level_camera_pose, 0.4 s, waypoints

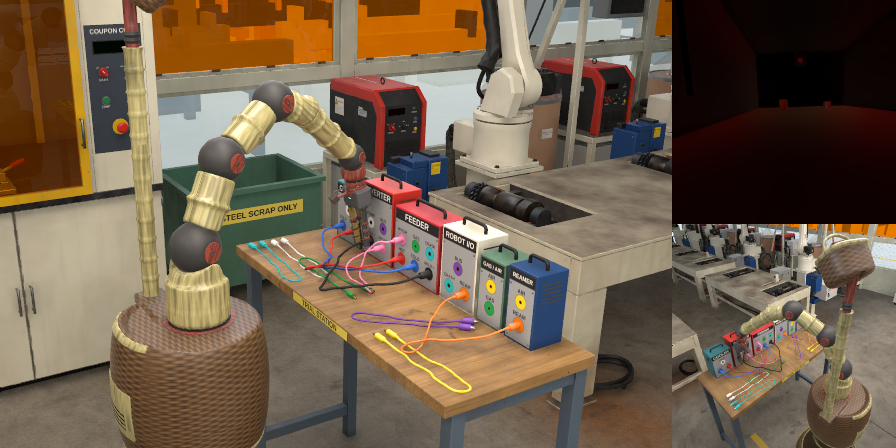R 93 894 2376, 15 98 9, 52 0 -85, 20. Base. Camera 958, 0 34 94, 100 -1 0
R523723844515598509552500415020 B500500500

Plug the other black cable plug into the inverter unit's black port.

R522724843515598509551500414033 B501500500
